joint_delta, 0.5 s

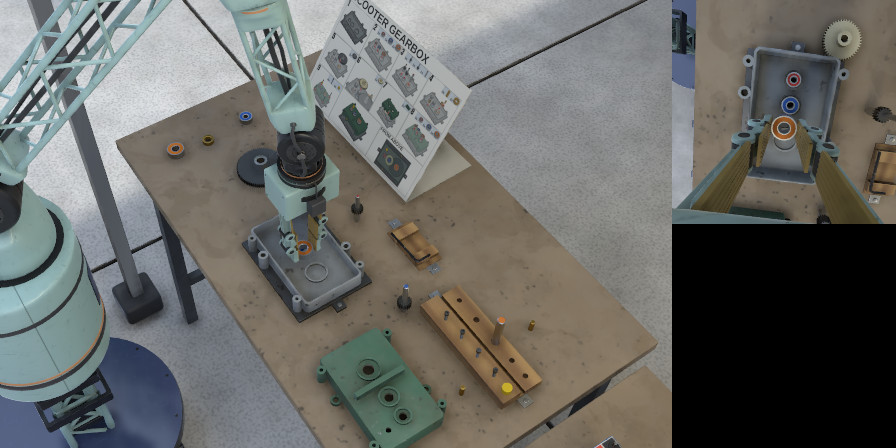R joints 25 37 133 6 11 59, 533 -227 82, 0 3 -100, 100 0 0, 39. Torso joints 155. Camera 6 -1146 1547, 33 50 -80, 84 -55 0

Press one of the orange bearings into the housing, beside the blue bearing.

R524525478449490526490
